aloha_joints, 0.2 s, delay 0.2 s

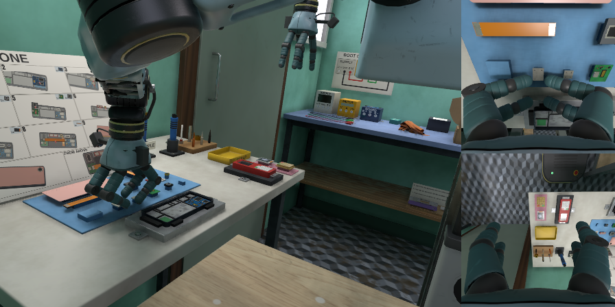R joints -9 126 16 130 121 -72 -47, 355 -270 1122, 0 0 -100, 0 100 0, 112, tips 19 -66 131, 19 66 131, -19 66 131, -19 -66 131. L joints 55 52 -82 96 -114 73 -44, 446 246 834, -1 0 -100, -1 -100 0, 15, tips 19 16 109, 19 -15 109, -19 -15 109, -19 16 110. Torso joints 775. Base. Camera -9 659 1119, 49 -83 -26, -84 -53 11
[0.961, 0.909, -1.437, 1.678, -1.984, 1.270, -0.769, 0.13, 0.019, 0.016, 0.109, 0.019, -0.015, 0.109, -0.019, -0.015, 0.109, -0.019, 0.016, 0.110, -0.150, 2.199, 0.285, 2.275, 2.121, -1.250, -0.818, 1.00, 0.019, -0.066, 0.131, 0.019, 0.066, 0.131, -0.019, 0.066, 0.131, -0.019, -0.066, 0.131, 0.775, 0.000, 0.000, 0.000]

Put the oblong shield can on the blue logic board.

[0.947, 0.898, -1.445, 1.658, -1.999, 1.249, -0.772, 0.13, 0.019, 0.016, 0.109, 0.019, -0.015, 0.108, -0.019, -0.015, 0.108, -0.019, 0.016, 0.110, -0.151, 2.199, 0.285, 2.275, 2.120, -1.250, -0.818, 1.00, 0.019, -0.066, 0.131, 0.019, 0.066, 0.131, -0.019, 0.066, 0.131, -0.019, -0.066, 0.131, 0.775, 0.000, 0.000, 0.000]
